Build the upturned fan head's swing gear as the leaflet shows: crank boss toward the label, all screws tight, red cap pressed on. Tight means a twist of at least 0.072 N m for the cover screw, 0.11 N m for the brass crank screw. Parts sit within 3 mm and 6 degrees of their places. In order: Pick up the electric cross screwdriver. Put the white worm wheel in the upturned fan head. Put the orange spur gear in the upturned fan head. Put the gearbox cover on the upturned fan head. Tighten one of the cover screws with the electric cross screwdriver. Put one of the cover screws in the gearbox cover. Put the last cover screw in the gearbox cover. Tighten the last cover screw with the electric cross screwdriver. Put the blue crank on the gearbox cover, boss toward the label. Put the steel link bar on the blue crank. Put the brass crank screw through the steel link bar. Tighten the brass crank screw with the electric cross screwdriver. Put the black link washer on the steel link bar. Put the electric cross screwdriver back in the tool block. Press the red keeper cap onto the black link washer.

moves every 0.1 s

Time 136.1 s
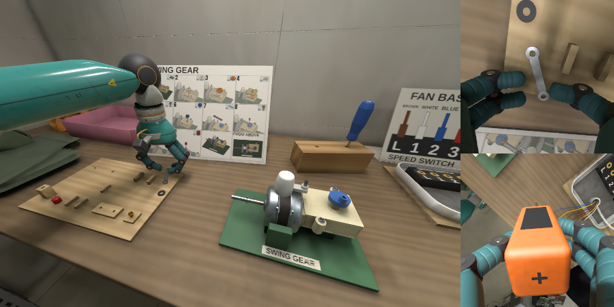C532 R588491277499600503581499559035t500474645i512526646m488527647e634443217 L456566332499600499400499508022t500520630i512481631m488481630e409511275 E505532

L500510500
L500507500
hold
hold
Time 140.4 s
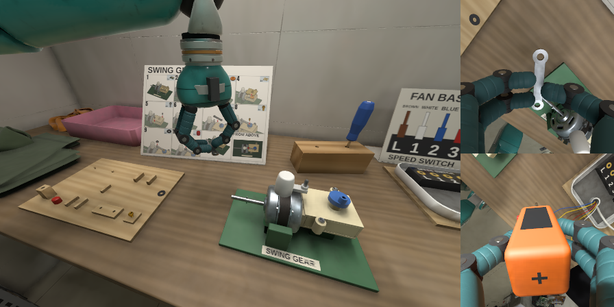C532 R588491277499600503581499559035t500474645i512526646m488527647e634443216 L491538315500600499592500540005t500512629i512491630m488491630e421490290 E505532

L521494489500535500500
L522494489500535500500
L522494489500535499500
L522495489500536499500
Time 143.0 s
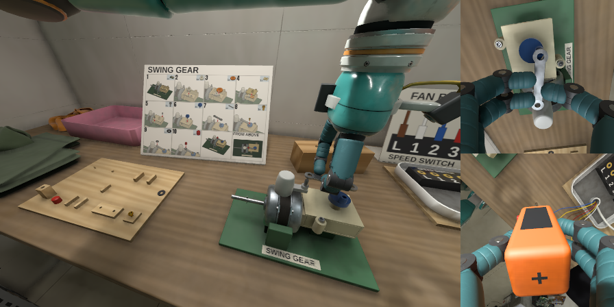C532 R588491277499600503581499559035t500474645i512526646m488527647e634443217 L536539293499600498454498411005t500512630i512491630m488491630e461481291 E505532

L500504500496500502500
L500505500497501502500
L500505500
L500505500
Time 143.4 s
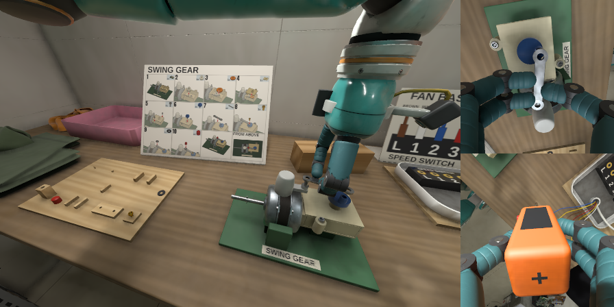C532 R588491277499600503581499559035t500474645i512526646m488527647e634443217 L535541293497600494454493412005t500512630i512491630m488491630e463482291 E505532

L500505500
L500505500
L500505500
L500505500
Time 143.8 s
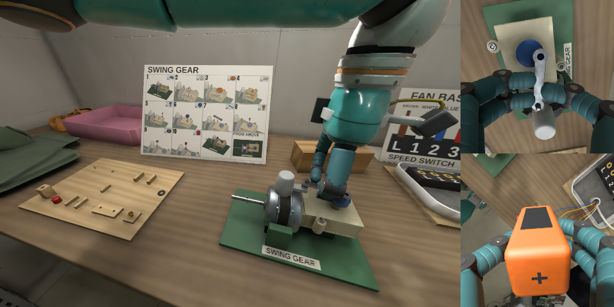C532 R588491277499600503581499559035t500474645i512526646m488527647e634443217 L536544293497600494454493412005t500512630i512491630m488491630e463483290 E505532

L500504500
L500500500
hold
hold
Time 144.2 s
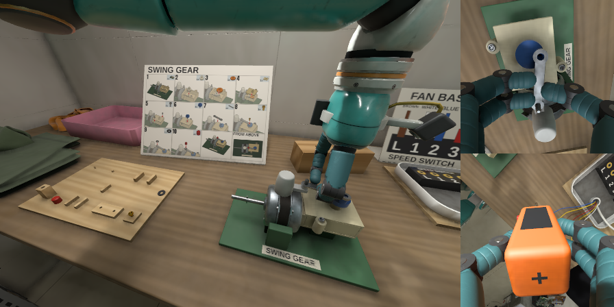C532 R588491277499600503581499559035t500474645i512526646m488527647e634443217 L536544293497600494454493412005t500512630i512491630m488491630e463483290 E505532

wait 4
Lt500498500i500501500m500501500
Lt500501500i500499500m500499500
Lt500502500i500498500m500498500
Lt500504500i500497500m500497500
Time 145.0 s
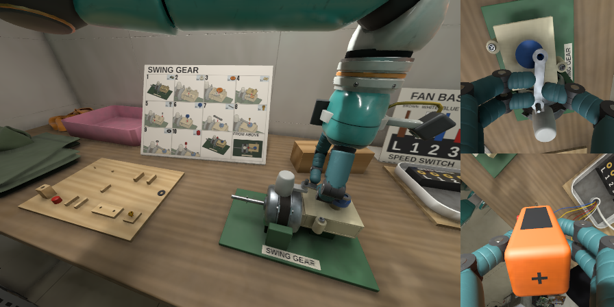C532 R588491277499600503581499559035t500474645i512526646m488527647e634443217 L536544293497600494454493412006t500513630i512490630m488490630e463483290 E505532

Lt500504500i500494500m500495500
Lm500495500
hold
Lm500498501
hold
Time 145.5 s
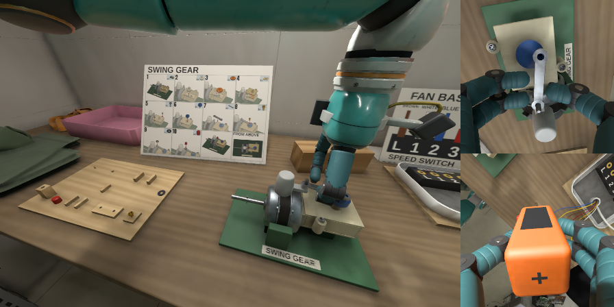C532 R588491277499600503581499559035t500474645i512526646m488527647e634443217 L536544293497600494454493412015t500517630i512485630m488485630e463483290 E505532

hold
hold
hold
L500499500m500499500
L500494500i500499500
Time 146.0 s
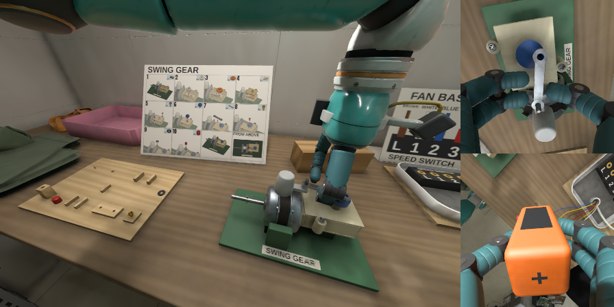C532 R588491277499600503581499559035t500474645i512526646m488527647e634443217 L536544293497600494454493412016t500517630i512484630m488484631e463483290 E505532

L498487500500499500500
L491477500502498498500
L481471500504496496500
L466480501507493495500
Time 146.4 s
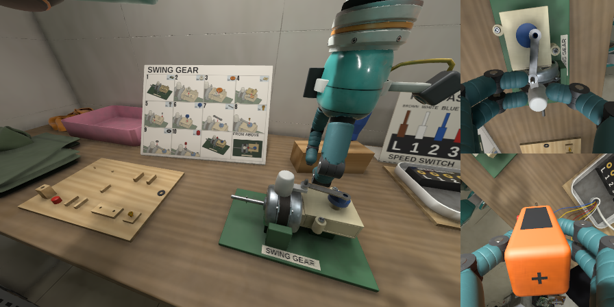C532 R589492278499600503580499560035t500474645i512526646m488527647e635443218 L531535294501600499458500409017t500517630i512483630m488483631e458480294 E505532

L454494502508491493500
L448501502508489493500
L447502502508489494500
L448504501507489495500e442507492
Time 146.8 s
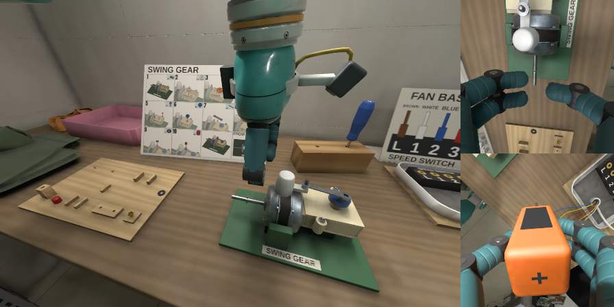C532 R588491277499600503581499559035t500474645i512526646m488527647e634443216 L508534294510599513473515405017t500517630i512483630m488483631e431480294 E505532

L449507501505489496500e445508487
L449509502503489498500
L450510503502490500500
L450513502499490502500
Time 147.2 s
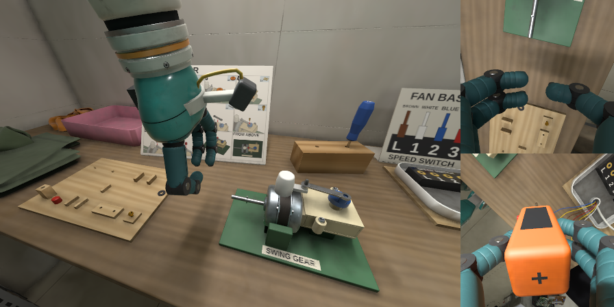C532 R588491277499600503581499559035t500474645i512526646m488527647e634443216 L486538295510598519489520403017t500517630i512483630m488483631e408482288 E505532

L451515502497489503500
L452516503495489503500
L452517503493489503500
L452517504492489503500
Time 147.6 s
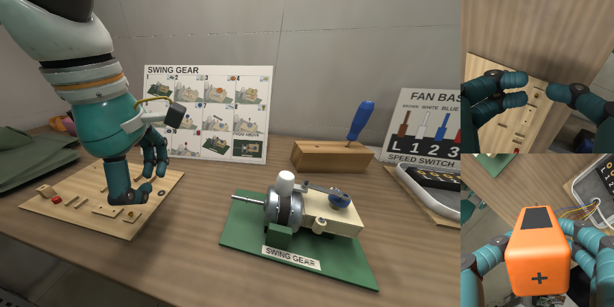C532 R588491277499600503581499559035t500474645i512526646m488527647e634443216 L465545296504599512505512401017t500517630i512483630m488483631e391481278 E505532

L453519503491489504500
L460527503491489503500
Rt500528489i500475491m500474490 L469534502492489502500
L482532501495491501500
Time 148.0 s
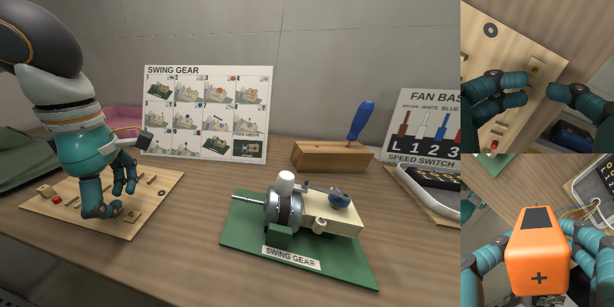C532 R588491277499600503581499559035t500474645i512526646m488527646e634443217 L449557297499600499521500402017t500517630i512483630m488483631e382482270 E505532

L494525500498494500500
L500513500500497500500
L500504500
hold
hold
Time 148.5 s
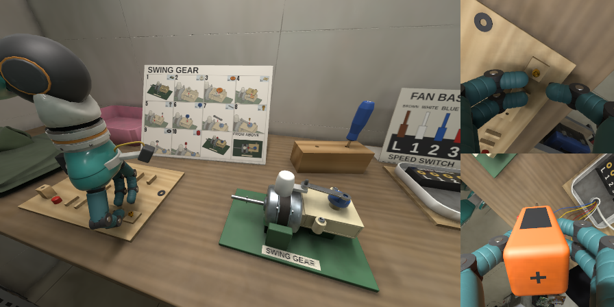C532 R588491277499600503581499559035t500474645i512526646m488527646e634443217 L448562297499600499525499403017t500517630i512483630m488483631e382485269 E505532

L500500500
hold
L500502500
L500506501
L500510501501500500500
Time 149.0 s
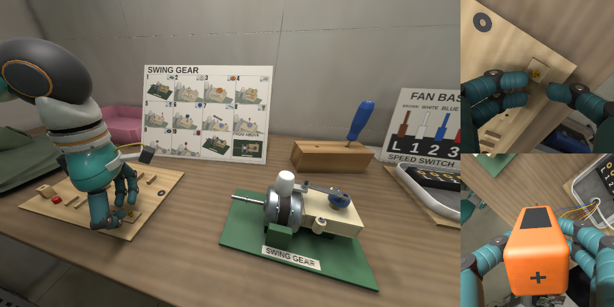C532 R588491277499600503581499559035t500474645i512526646m488527646e634443217 L448563297499600499525499403017t500517630i512483630m488483631e382486269 E505532

L500511501
L500510500
hold
hold
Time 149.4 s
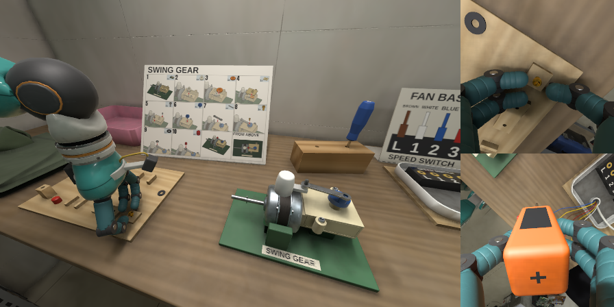C532 R588491277499600503581499559035t500474645i512526646m488527646e634443217 L448567297499600500525500403017t500517630i512483630m488483631e383488269 E505532

hold
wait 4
L501500500t500496500i500503500m500504500
L501500501t500495500i500505500m500505500
Lt500495500m500505500
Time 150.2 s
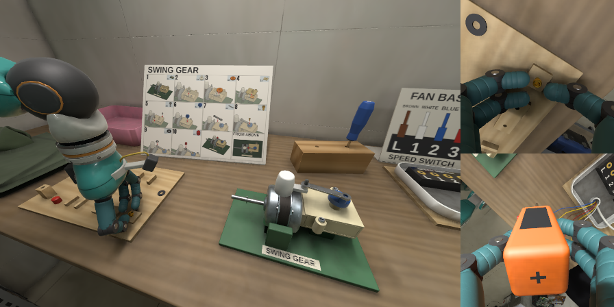C532 R588491277499600503581499559035t500474645i512526646m488527646e634443217 L449567298499600500525500403011t500514630i512486630m488486631e383488269 E505532

Lt500496500i500505500m500505500
Lt500497500i500505500m500505500
Lt500497500i500505500m500505500
Lt500496500i500502500m500506500
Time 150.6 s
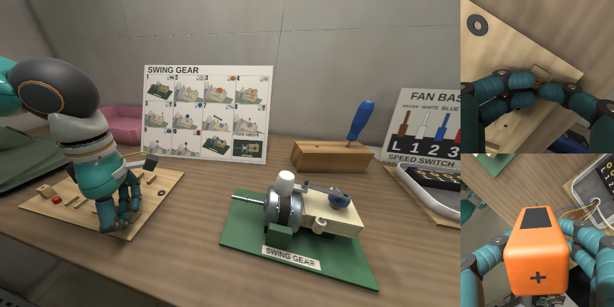C532 R588491277499600503581499559035t500474645i512526646m488527646e634443217 L449567298499600500525500403002t500510630i512491631m488492631e383488269 E505532

Lt500500498m500501499
Lt500500498i500501499
Lt500498499i500504499m500501499
L500496500
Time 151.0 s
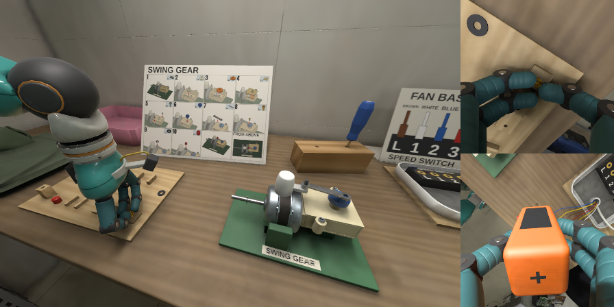C532 R588491277499600503581499559035t500474645i512526646m488527646e634443217 L449567298499600500525500403001t500510629i512491631m488494630e383488269 E505532

L500489500i500503499
L500475500500502500500
L501460499500506500500
L513456499500509500500
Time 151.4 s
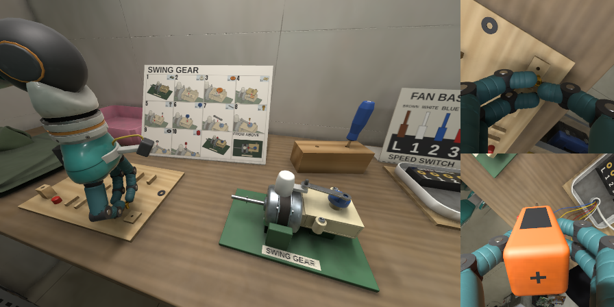C532 R588491277499600503581499559035t500474645i512526646m488527646e634443217 L449559298499600500522500403000t500509630i512491631m488495630e382482270 E505532

L529462497499511500500
L542471496499511500500
L549477496500511500500
L552480496500510500500
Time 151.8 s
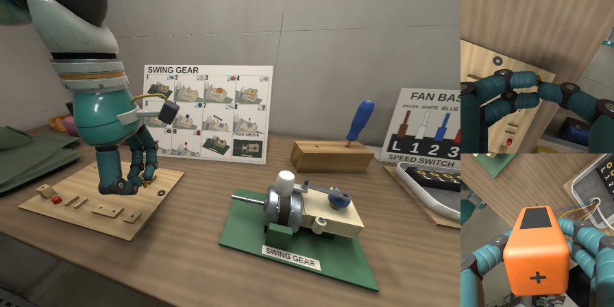C532 R588491277499600502581499559035t500474645i512526646m488527646e634443217 L465543296499600500505500400000t500509630i512491631m488495630e393480280 E505532

L552481495499510500500
L553483495500510500500
L553485495500510500500
L553487496500511500500
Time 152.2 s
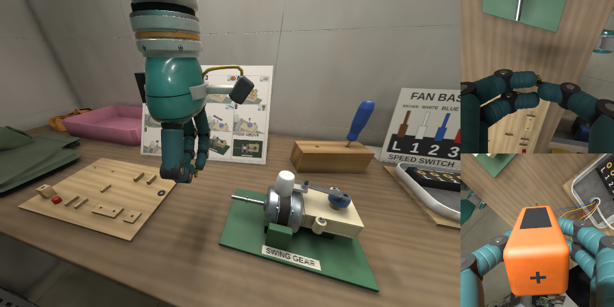C532 R588491277500600503581499559035t500474645i512526646m488527646e634443217 L485536295499600500491500400000t500509630i512491631m488495630e414480290 E505532

L554489496500511500500
L555492495500510499500
L555495495500510499500
L554497495500510500500
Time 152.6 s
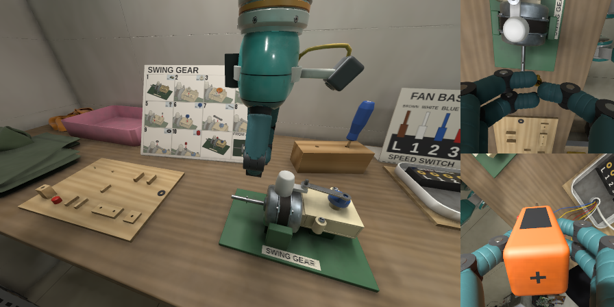C532 R588491277500600503581499559035t500474645i512526646m488526646e634443217 L512532292499600500474499404000t500509630i512491631m488495630e438478295 E505532

L555498495501510500500
L555500495501510499500
L553504495500510499500t500499499i500504497
L540510496500508499500
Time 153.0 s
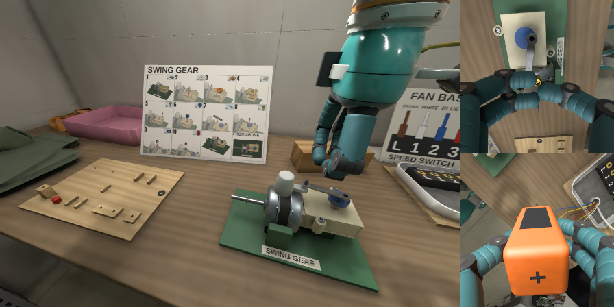C532 R588491277500600503581499559035t500474645i512526646m488526646e634443217 L535532290499600500459499409000t500509630i512492631m488495630e461476292 E505532

L521517498
L507515500501502499500
L501507500
hold
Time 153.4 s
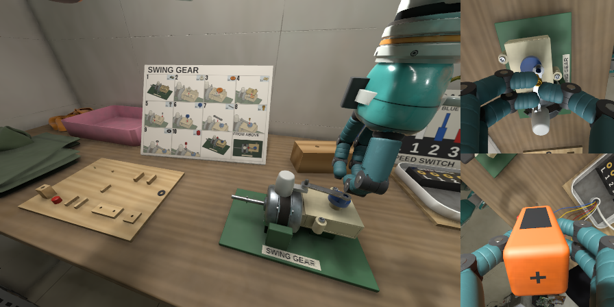C532 R588491277499600503581499559035t500474645i512526646m488526646e634443217 L541537290499600500455500410000t500510630i512492630m488495630e467478290 E505532

hold
hold
hold
Rt500529488m500475491
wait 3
L500501500499500501500
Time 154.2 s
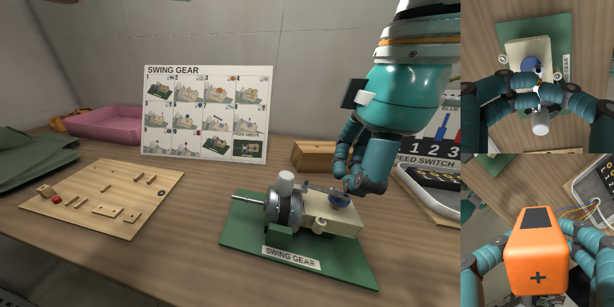C532 R588491277499600503581499559035t500474645i512526646m488527646e634443217 L541537290499600500455500410000t500510630i512492630m488495630e467478290 E505532

L500502500498500502500
L500503499498500503500
L500504499498500504500
L500504499498500503500
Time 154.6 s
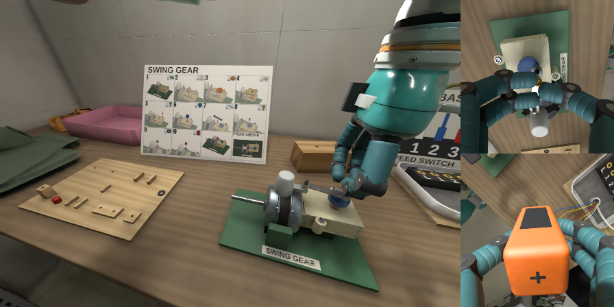C532 R588491277499600503581499559035t500474645i512526646m488527646e634443217 L541539289494600497456495411000t500510630i512492630m488495630e469479289 E505532

L500505500
L500505500
L500505500
L500504500
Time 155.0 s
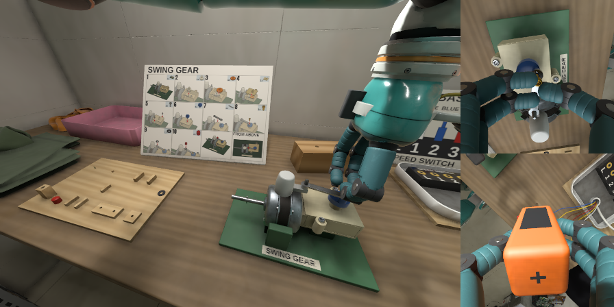C532 R588491277499600503581499559035t500474645i512526646m488527646e634443217 L541541289494600496456494411000t500510630i512492630m488495630e470480288 E505532

L500504500
L500503500
L500502500
hold
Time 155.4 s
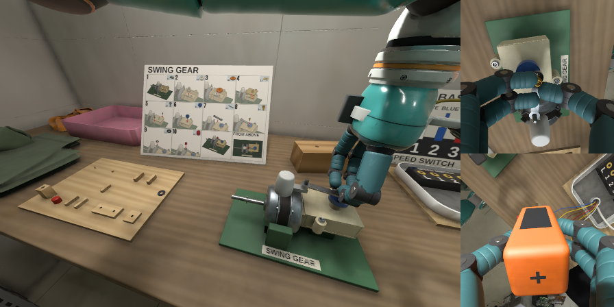C532 R588491277499600503581499559035t500474645i512526646m488527646e634443217 L541542289494600496456494411000t500510630i512492630m488495630e470480288 E505532

Li500502499
hold
hold
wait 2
Lt500499500i500501500
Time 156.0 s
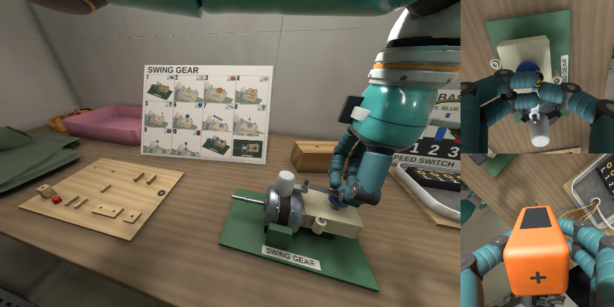C532 R588491277499600503581499559035t500474645i512526646m488527646e634443217 L541542289494600496456494411000t500510630i512492630m488495630e470480288 E505532

Lt500501500i500499500m500499500
Lt500503500i500497500m500497500
Lt500504500i500496500m500496500
hold
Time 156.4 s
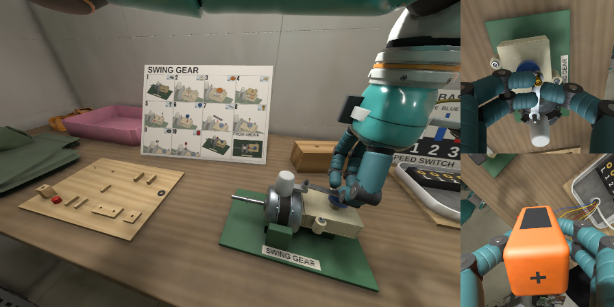C532 R588491277499600503581499559035t500474645i512526646m488527646e634443217 L541542289494600496456494411004t500512630i512490631m488493630e470480288 E505532

Lt500501500i500499500m500496500
Lm500496501
hold
hold
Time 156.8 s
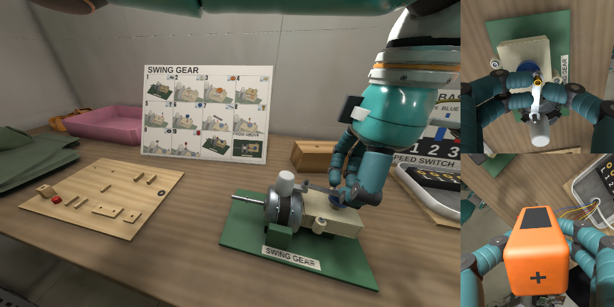C532 R588491277499600503581499559035t500474645i512526646m488527646e634443217 L541542289494600496456494411008t500513630i512488631m488488631e470480288 E505532

hold
hold
L500494500t500504500i500496500m500496500
L498487500500499500500t500510500i500490500m500490500
L489480503504498496500
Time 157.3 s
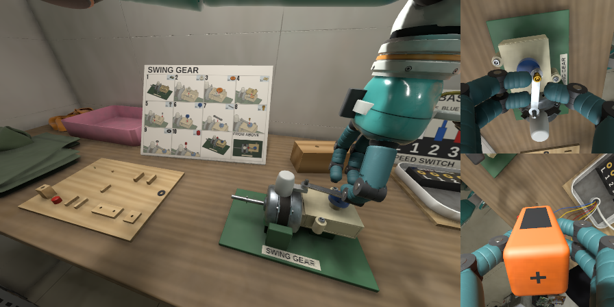C532 R588491277499600503581499559035t500474645i512526646m488527646e634443217 L541539289494600496456494410016t500517630i512485631m488485631e469479289 E505532

L477478506508496491500
L464486510512494486500i500497500
L456496512515492484500e429508511
L452501512515492484500e427513503
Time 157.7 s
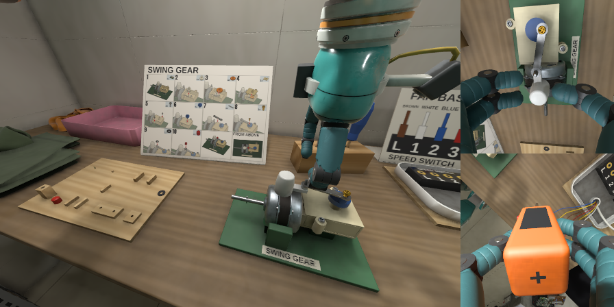C532 R588491277499600503581499559035t500474645i512526646m488527646e634443217 L527534294512598514465518408028t500523630i512478631m488478631e446478295 E505532

R498499500 L452502512515492485500
R487498503 L451503512515491488500
R474499507 L451506512512491491500
R462499511 L451508514508491495500
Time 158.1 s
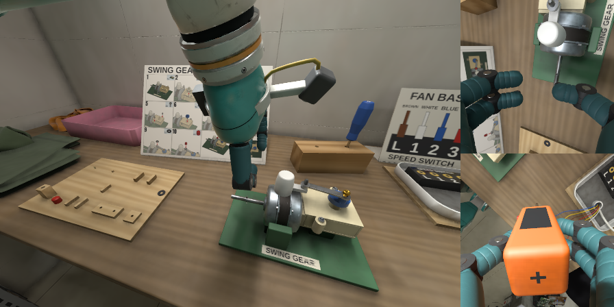C532 R584492280499600503580499560035t500474645i512526646m488527646e635445224 L508535301527589537483542411028t500523630i512478631m488478631e418483292 E505532

R455499513 L451510515504490499500
R452499513 L452513515500490503500
R452499512e476504549 L453515515495490505500
R453500513e473502546 L454517515489491507500
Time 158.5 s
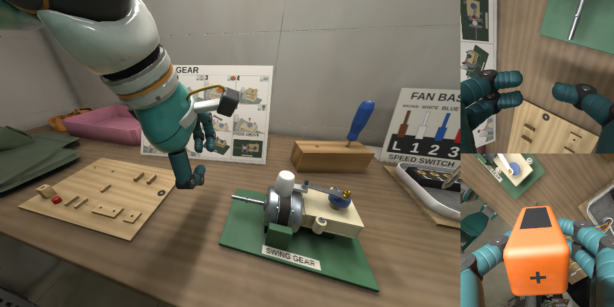C532 R563491283500600502581499559035t500474645i512526646m488527646e625447244 L486540306519589541495542410028t500523630i512478631m488478631e400482284 E505532

R454501513e471501542 L455518515485491508500
R459505511 L457519515482491508500
R466508508 L459520515480491508500
R480511505 L467529513479491506500
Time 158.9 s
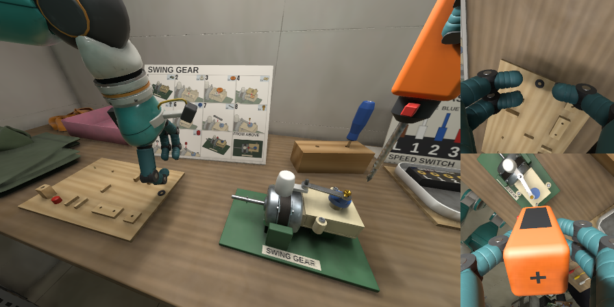C532 R546493288500600502581499559035t500474645i512526646m488527646e613449260 L468547312506597522503522402028t500523630i512478631m488478631e393478280 E505532

R492510502 L477536509481490505500
L488534505488492503500
L496525501496495501500
L499514499
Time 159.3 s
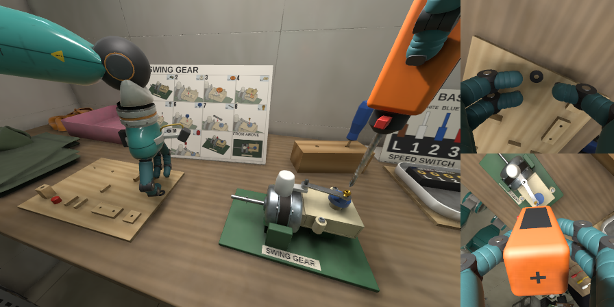C532 R543496289500600502581499559035t500474645i512526646m488527646e612450261 L460562315499600499515499401028t500523630i512478631m488478631e396484281 E505532

hold
R500500500
L500500500500500500500
hold
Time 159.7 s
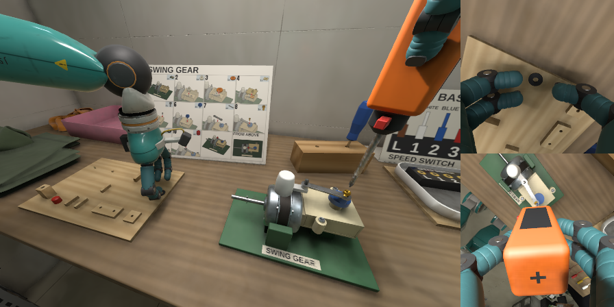C532 R543496289499600502581499559035t500474645i512526646m488527646e612451261 L460564314499600499516499401028t500523630i512478631m488478631e397485281 E505532

hold
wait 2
R500500500
R500501500
R499502500
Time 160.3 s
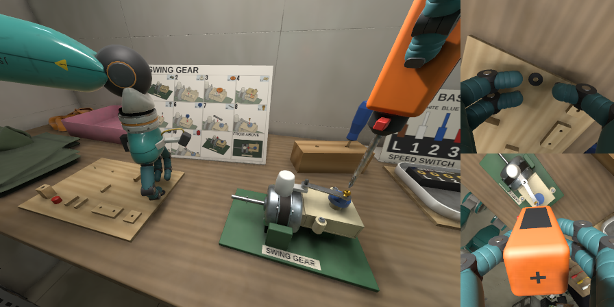C532 R543497289499600503581499559035t500474645i512526646m488527646e612451261 L460564314499600499516499401028t500523630i512478631m488478631e397485281 E505532

R499502500
R500502500
R500503500
hold
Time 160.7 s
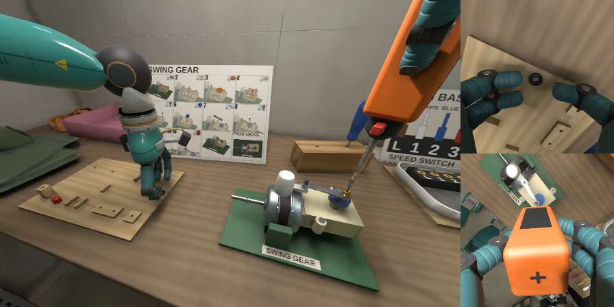C532 R543498289499600502581499559035t500474645i512526646m488527646e612451262 L460564314499600499516499401028t500523630i512478631m488478631e397485281 E505532

R500501499499500500500
R500502500
hold
hold
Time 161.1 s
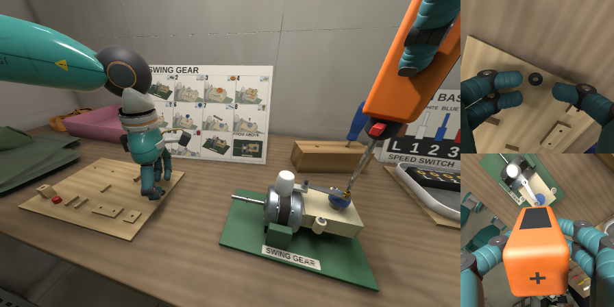C532 R542498289499600502581499559035t500474645i512526646m488526646e612452262 L460564314499600499516499401028t500523630i512478631m488478631e397485281 E505532

hold
hold
hold
R500503500
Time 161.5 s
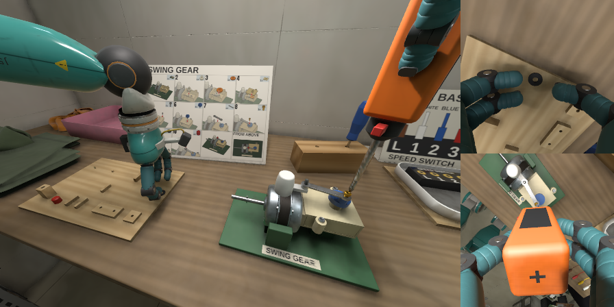C532 R542498289500600502581499559035t500474645i512526646m488526646e612452262 L460564314499600499516499401028t500523630i512478631m488478631e397485281 E505532

hold
R500504499
hold
R501504500
